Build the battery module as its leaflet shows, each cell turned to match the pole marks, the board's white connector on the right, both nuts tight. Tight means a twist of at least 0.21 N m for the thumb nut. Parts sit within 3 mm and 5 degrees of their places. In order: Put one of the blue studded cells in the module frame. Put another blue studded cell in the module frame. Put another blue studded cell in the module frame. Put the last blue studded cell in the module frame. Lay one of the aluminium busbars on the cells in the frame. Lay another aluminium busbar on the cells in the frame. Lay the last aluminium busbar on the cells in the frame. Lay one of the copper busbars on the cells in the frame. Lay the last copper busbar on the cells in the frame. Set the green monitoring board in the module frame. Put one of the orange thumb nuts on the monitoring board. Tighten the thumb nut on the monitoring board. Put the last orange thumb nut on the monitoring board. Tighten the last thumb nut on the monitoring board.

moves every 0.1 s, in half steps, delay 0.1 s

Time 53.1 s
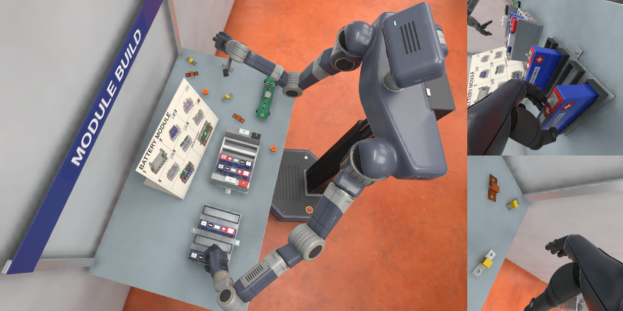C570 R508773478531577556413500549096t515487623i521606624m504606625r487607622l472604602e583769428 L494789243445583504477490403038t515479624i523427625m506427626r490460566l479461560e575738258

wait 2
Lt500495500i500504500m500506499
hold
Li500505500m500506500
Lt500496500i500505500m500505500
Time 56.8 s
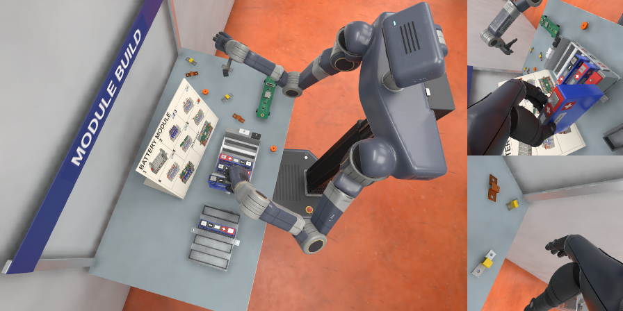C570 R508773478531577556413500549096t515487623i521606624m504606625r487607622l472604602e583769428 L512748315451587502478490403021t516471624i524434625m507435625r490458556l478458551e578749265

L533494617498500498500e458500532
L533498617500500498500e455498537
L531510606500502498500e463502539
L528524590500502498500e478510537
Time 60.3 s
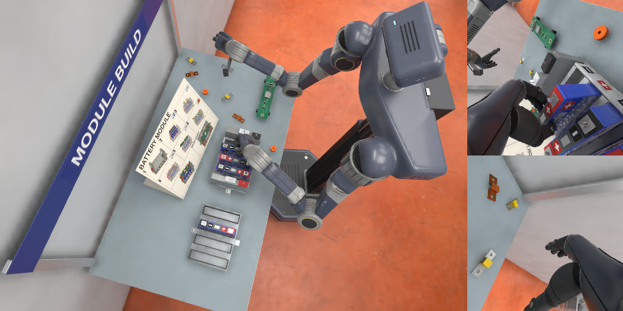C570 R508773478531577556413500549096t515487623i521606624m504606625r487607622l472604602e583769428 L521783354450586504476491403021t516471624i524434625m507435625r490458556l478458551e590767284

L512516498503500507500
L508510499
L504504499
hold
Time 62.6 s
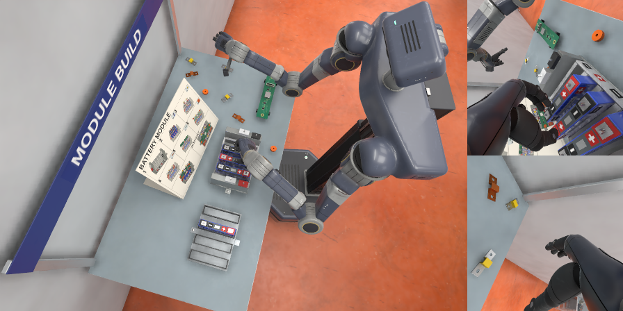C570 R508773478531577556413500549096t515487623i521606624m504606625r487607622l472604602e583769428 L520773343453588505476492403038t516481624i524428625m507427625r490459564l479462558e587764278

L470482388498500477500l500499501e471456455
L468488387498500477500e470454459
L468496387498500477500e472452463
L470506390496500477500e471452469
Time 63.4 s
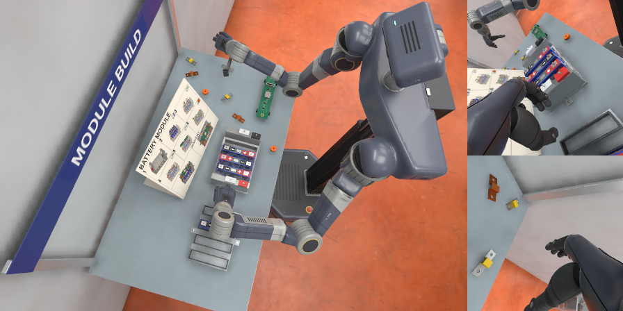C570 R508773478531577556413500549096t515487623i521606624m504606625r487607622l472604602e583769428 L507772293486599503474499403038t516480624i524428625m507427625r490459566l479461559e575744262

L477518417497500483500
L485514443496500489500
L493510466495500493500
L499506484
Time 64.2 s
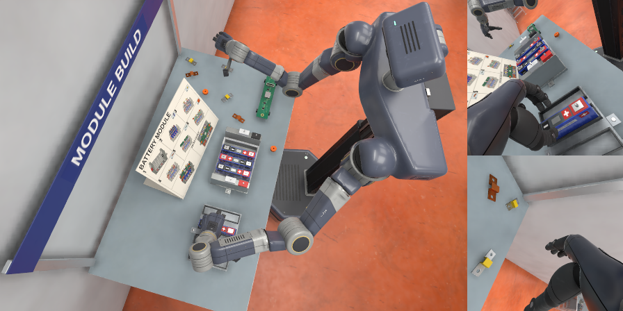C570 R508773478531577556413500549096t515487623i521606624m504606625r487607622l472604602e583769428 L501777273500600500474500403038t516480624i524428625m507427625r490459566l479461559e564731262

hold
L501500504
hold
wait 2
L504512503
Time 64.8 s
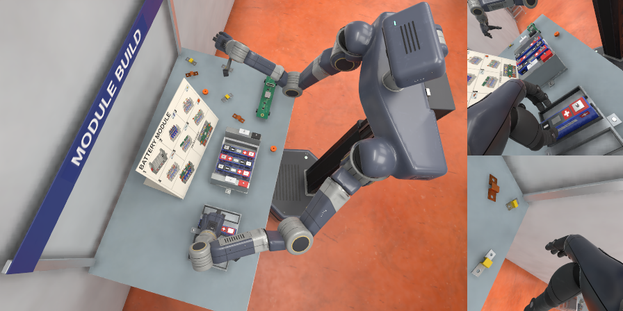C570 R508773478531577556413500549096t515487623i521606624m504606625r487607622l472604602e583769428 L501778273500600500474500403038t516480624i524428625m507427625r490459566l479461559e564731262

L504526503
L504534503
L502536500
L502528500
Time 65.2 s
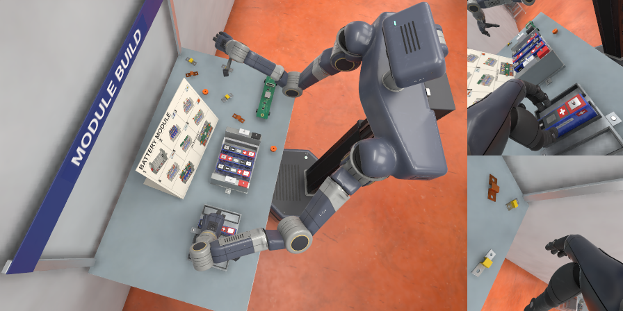C570 R508773478531577556413500549096t515487623i521606624m504606625r487607622l472604602e583769428 L501784273500600500474500403038t516480624i524428625m507427625r490459566l479461559e564733263

L504516503
L504506503500498500500
hold
hold
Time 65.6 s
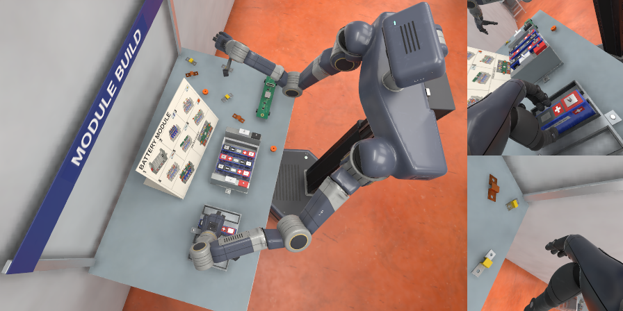C570 R508773478531577556413500549096t515487623i521606624m504606625r487607622l472604602e583769428 L501787273500600500475500403038t516480624i524428625m507427625r490459566l479461559e564734264

hold
hold
L502496500
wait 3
Lt499496500i499504500m500505500
hold
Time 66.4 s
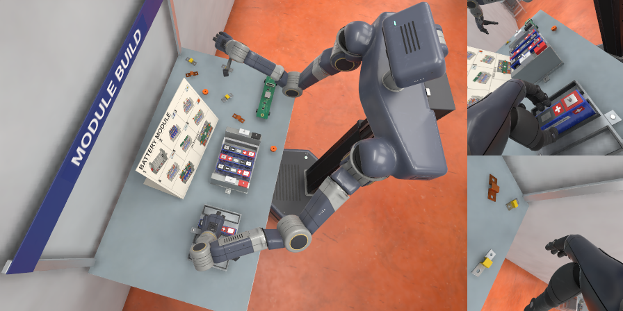C570 R508773478531577556413500549096t515487623i521606624m504606625r487607622l472604602e583769428 L501787273500600500475500403038t516480624i524428625m507427625r490459566l479461559e564734264

Lt500496500i500504500m500505500
Lt500497500i500504500m500505500
Lt500497501m500503500
Lt500497500i500499500m500500499
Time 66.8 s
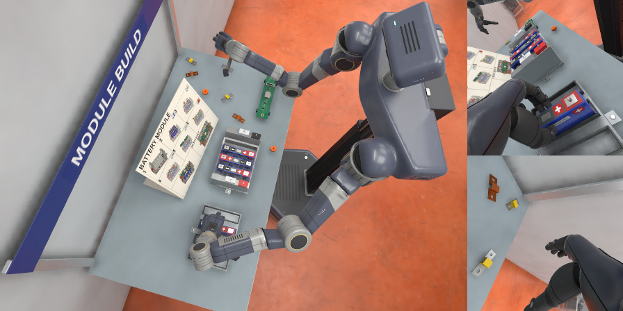C570 R508773478531577556413500549096t515487623i521606624m504606625r487607622l472604602e583769428 L501787273500600500475500403028t515475624i524432625m507433626r490459566l479461559e564734264

Lt500496500
Lt500495500
Lt500494499i500503500m499504499
Lt502483495i499509498m499510497r500500498l500500498
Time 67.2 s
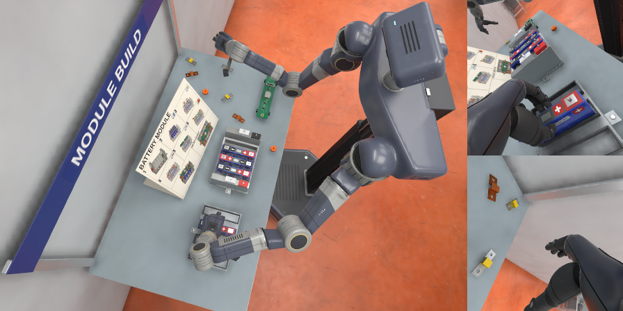C570 R508773478531577556413500549096t515487623i521606624m504606625r487607622l472604602e583769428 L501787273500600500475500403025t515471625i524432625m506432625r490459566l479461559e564734264

Lt503472489i498515496m499516494r500500497
Lt504469487i498516495m499517493r500500497l501500497
Lt504468487i498517495m499518493r500500497
Lr500500497l501499498
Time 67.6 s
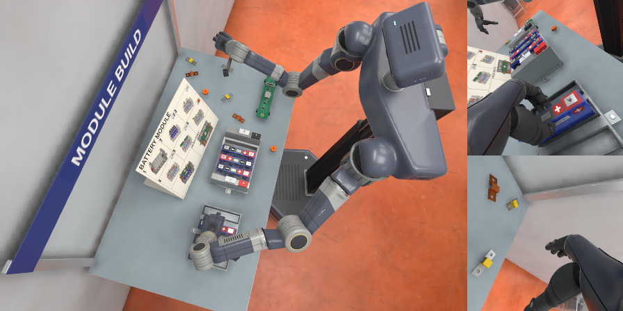C570 R508773478531577556413500549096t515487623i521606624m504606625r487607622l472604602e583769428 L501787273500600500475500403021t515470624i524434625m506434625r490459563l479461557e564734264

Lt504469486r500500497l500500498
Lt504468486r500500497l500500498
hold
L502494502r500499497l500499498
L502486502
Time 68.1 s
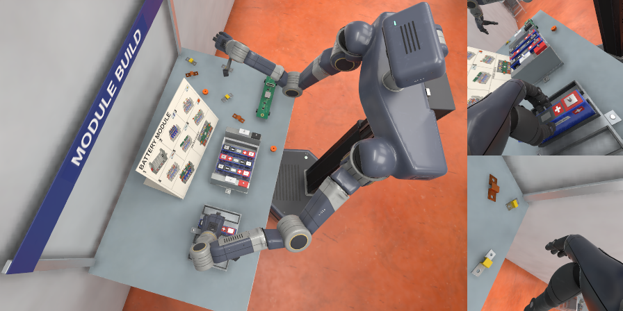C570 R508773478531577556413500549096t515487623i521606624m504606625r487607622l472604602e583769428 L501787273500600500475500403021t515470624i524434625m505434625r490460559l479460554e564734264

L502468502e499486492
L504444503t503468486r500499499l500499499e500478486
L507426507500496500500
L509412518500486500500
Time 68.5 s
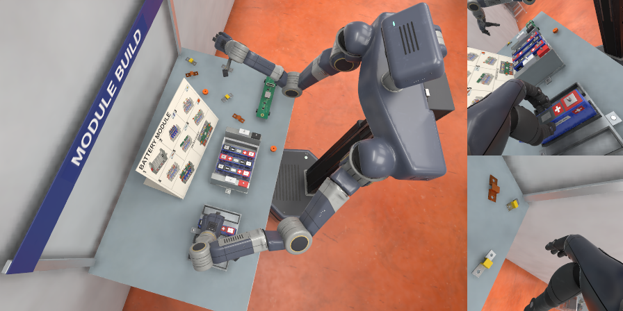C570 R508772478531577556413500549096t515487623i521606624m504606625r487607622l472604602e583769428 L501780273501600500475500403021t515470624i524434625m505434625r490458557l478459552e565732262

L509416532500472500500r499499499l500500499
L513428545500458500500
L517438556500448498500
L520442562500440498500e539536494
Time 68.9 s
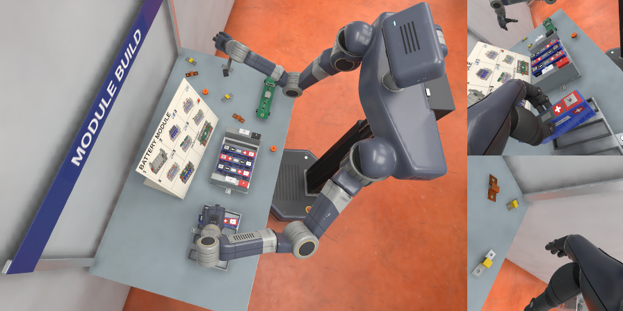C570 R508773478531577556413500549096t515487623i521606624m504606625r487607622l472604602e583769428 L502766279501600500495500400021t515470624i524434625m505434626r490457556l478459551e570734259

L520444566500438498500e537534498
L520444566502436498500e528528503
L520446566502436498500e521524506
L520452566502436498500e513518508
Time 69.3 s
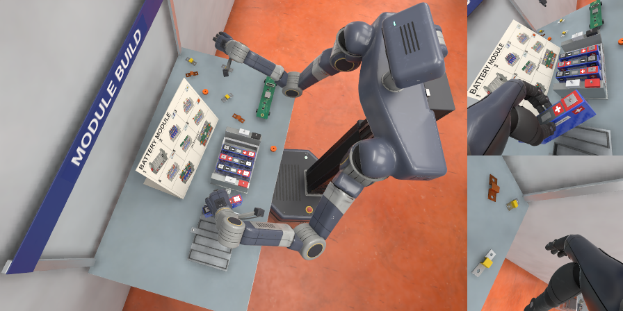C570 R508772478531577556413500549096t515487623i521606624m504606625r487607622l472604602e583769428 L506755293502600501540500409021t515470624i524434625m505434626r489457556l478459551e578742259

L520458566502438498500e505514509
L520466564502438498500e496512512
L520476564502436498500e488510514
L520484566502436498500e479506517
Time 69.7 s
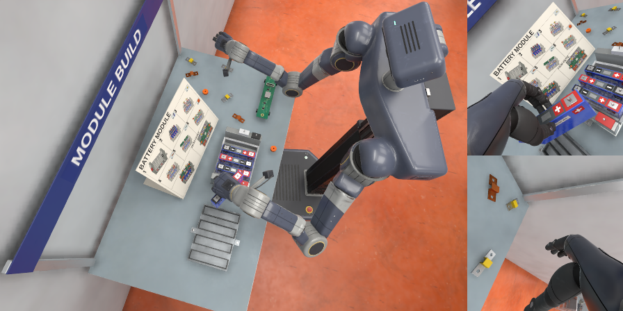C570 R508773478531577556413500549096t515487623i521606624m504606625r487607622l472604602e583769428 L510747306502600503578500438021t515470624i524434625m505434626r489457556l478459551e580746261

L520488566502438498500e466500521
L520488566502438498500e453496529
L520490564502436500500e440484533
L520490564502436500500e429460525
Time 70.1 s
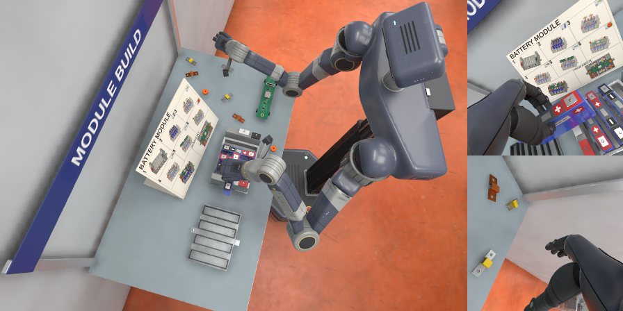C570 R508773478531577556413500549096t515487623i521606624m504606625r487607622l472604602e583769428 L514745322501600506599500487021t515470624i524434625m505434626r489457556l478459551e570746268

L520492562502438500500e419434523
L519492556502442500500e419420525
L518494554502446500500e418382521
L517496556502446500500e419344527
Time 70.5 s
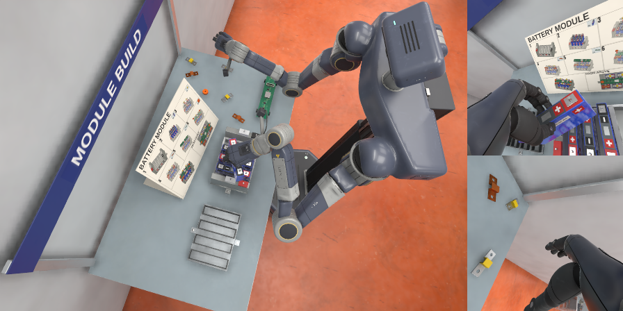C570 R508773478531577556413500549096t515487623i521606624m504606625r487607622l472604602e583769428 L517745334498600507596500527021t515470624i524434625m505434626r489457556l478459551e557735272

L517496556502442500500e428334557
Re498498500 L519494558502438500500e444350584
L519494560504436503500e461372603
L520496562504436503500t502469487i497517494m500517492e476404612
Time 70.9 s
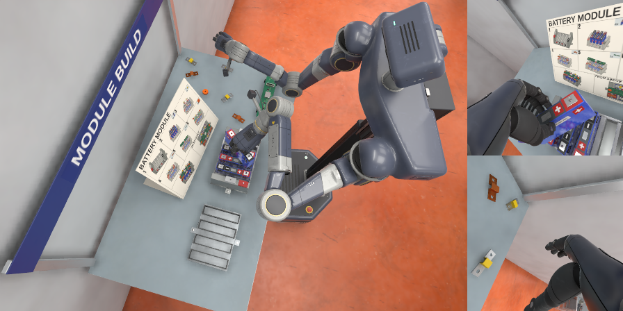C570 R508773478531577556413500549096t515487623i521606624m504606625r487607622l472604602e583769428 L521746348494600506573500569021t515470624i524434625m505434626r489457556l478459551e539695291

L520502562502438502500e486436611
L518518554502446502500e494462598
L513532543502456502500e499480577
L510548526502470500500e502490559
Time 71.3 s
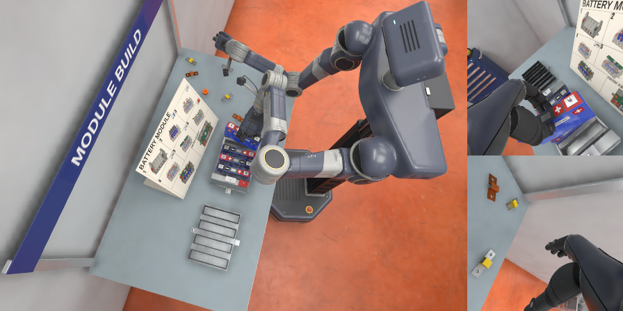C570 R508773478531577556413500549096t515487623i521606624m504606625r487607622l472604602e583769428 L525750361490599503536501593021t514470624i523434625m506434625r489457556l478459551e538686313

L506560511502484500500e503494541
L504562503e503494531
L504556499500498500500e504494527
L505542497e503498521
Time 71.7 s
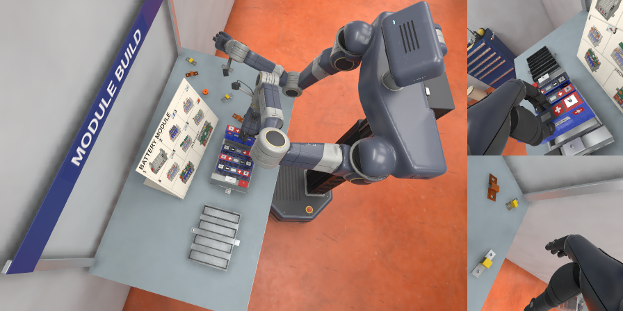C570 R508773478531577556413500549096t515487623i521606624m504606625r487607622l472604602e583769428 L525764365490599502526500597021t514470624i523434625m506434625r489457556l478459551e538685321

L505524497e500506510
L502508498e499506504
Le500502502
hold
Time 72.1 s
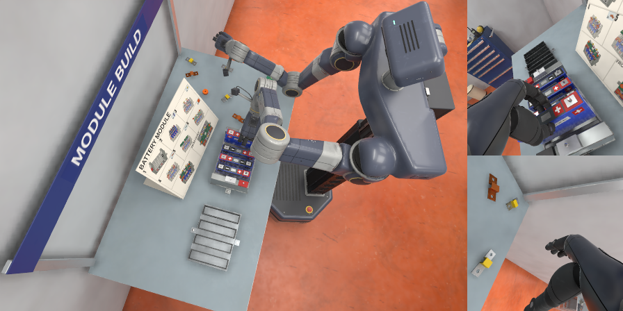C570 R508773478531577556413500549096t515487623i521606624m504606625r487607622l472604602e583769428 L526770365490599502525500597021t514470624i523434625m506434625r489457556l478459551e538686322

hold
hold
hold
L503492496
L503492494
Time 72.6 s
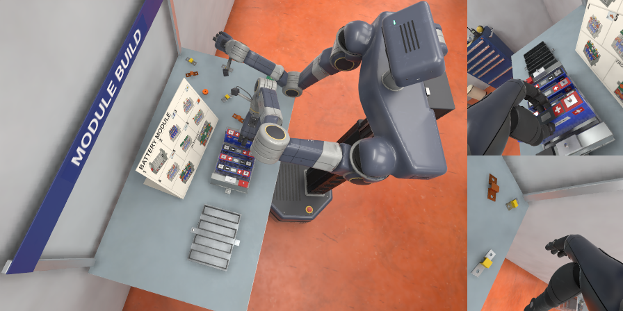C570 R508773478531577556413500549096t515487623i521606624m504606625r487607622l472604602e583769428 L525770364490599502525500597021t514470624i523434625m506434625r489457556l478459551e538686322

hold
hold
hold
L500498500
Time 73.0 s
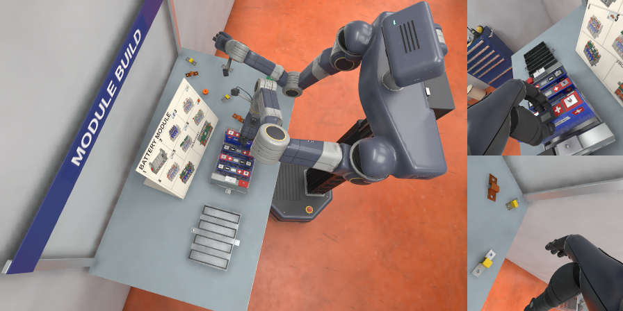C570 R508773478531577556413500549096t515487623i521606624m504606625r487607622l472604602e583769428 L525770364490599502525500597021t514470624i523434625m506434625r489457556l478459551e538685322

L500502500
L500506500
L502508498
L507510497
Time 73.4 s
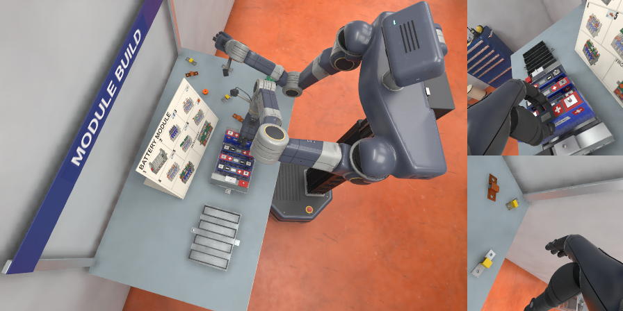C570 R508773478531577556413500549096t515487623i521606624m504606625r487607622l472604602e583769428 L525772364490599502525500597021t514470624i523434625m506434625r489457556l478459551e538687322

L511510498
L511506498
L509502497
hold
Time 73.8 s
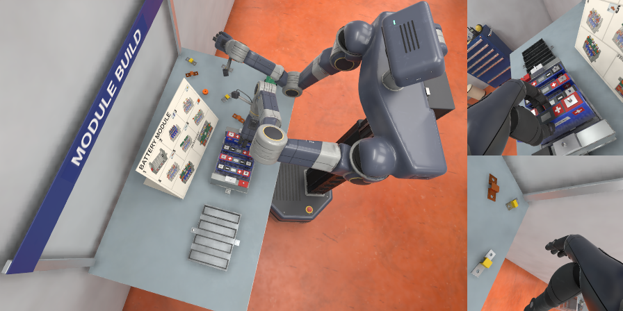C570 R508773478531577556413500549096t515487623i521606624m504606625r487607622l472604602e583769428 L526775364490599502525500597021t514470624i523434625m506434625r489457556l478459551e538689323

L502496498
hold
hold
L505498497
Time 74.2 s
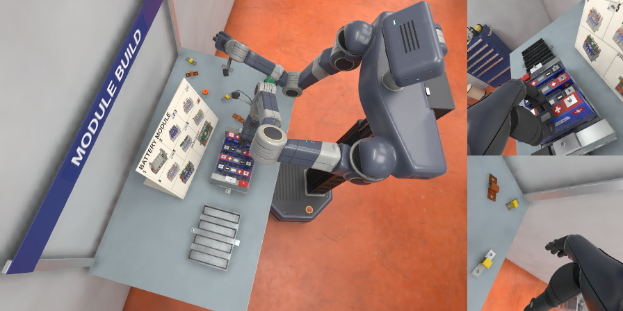C570 R508773478531577556413500549096t515487623i521606624m504606625r487607622l472604602e583769428 L526776364490599502525500597021t514470624i523434625m506434625r489457556l478459551e538689323

L507502497500498500500
L502512498500498498500
L498520500499498496500e500514512
L494526501497500493500e500520514
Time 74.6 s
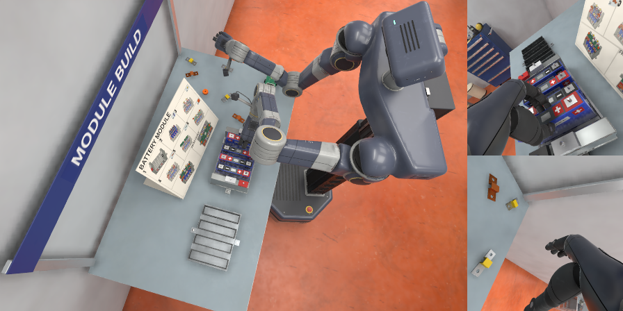C570 R508773478531577556413500549096t515487623i521606624m504606625r487607622l472604602e583769428 L526779364491600502524500597021t514470624i523434625m506434625r489457556l478459551e537691323

L491526503495500491500e500524514
L494518501497500493500e500518512
L498510500e499512504
Le500504502
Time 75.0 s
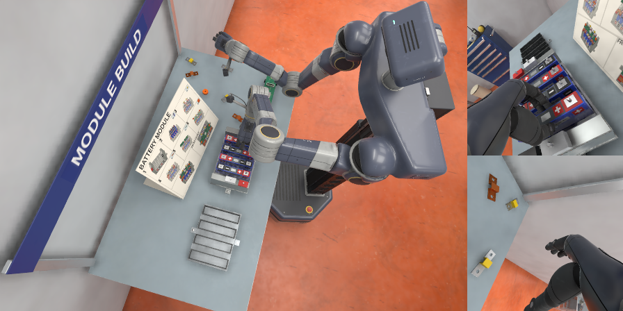C570 R508773478531577556413500549096t515487623i521606624m504606625r487607622l472604602e583769428 L524785365497600499524502597021t514470624i523434625m506434625r489457556l478459551e537696326

L503498496
hold
hold
L503502496t502476491i499513496m500513495
Lt501491498i500504499m500504499
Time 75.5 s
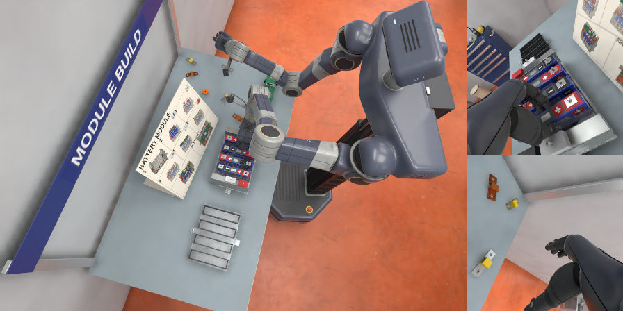C570 R508773478531577556413500549096t515487623i521606624m504606625r487607622l472604602e583769428 L524785365496600499524502597021t514471624i523435625m506435625r489457556l478459551e537696326

Lt500501500i500499500m500499500
Lt500501500i499497500m500497500
L502502498502500498500t500502499i499496500m500496500
L502502498i500497500m500496500
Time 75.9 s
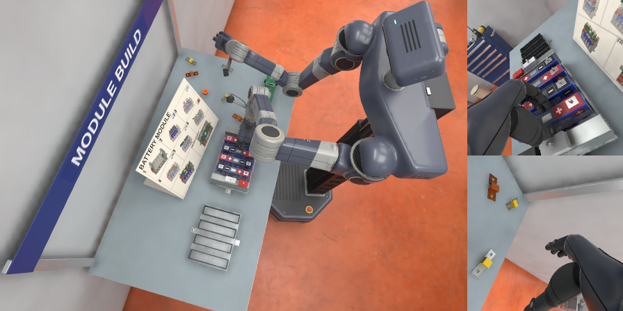C570 R508773478531577556413500549096t515487623i521606624m504606625r487607622l472604602e583769428 L525785365497600499524502597025t514473624i522432625m506434625r489457556l478459551e537696326

Lt500503500i500499500m500495501
Li500501500m500494501
Lt500504500m500493501
hold
Lm500492502
Lt500505501m499491502
Lt500506501
Lm500490502
